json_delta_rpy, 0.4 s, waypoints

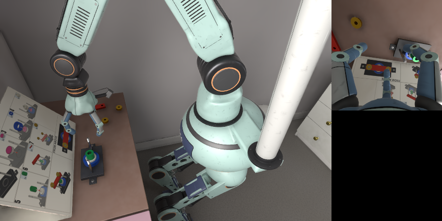R 376 -53 85, 0 1 -100, 27 96 1, 89, tips 0 -57 147, 43 25 147, -44 25 147. Base. Camera 247 471 610, -20 -72 -67, -97 22 5

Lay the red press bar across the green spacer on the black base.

{"arm": {"position": {"x": 3.6, "y": -62.0, "z": -12.2}, "rotation": {"roll": -0.4, "pitch": 0.1, "yaw": 10.4}, "grip": 0.41, "thumb": {"thumb_x": 0.0, "thumb_y": 16.1, "thumb_z": -3.7}, "index": {"index_x": -12.3, "index_y": -7.3, "index_z": -10.6}, "middle": {"middle_x": 16.1, "middle_y": -9.1, "middle_z": -14.9}}, "base": {"forward": -0.3, "left": 0.1, "turn_left": 0.0}}
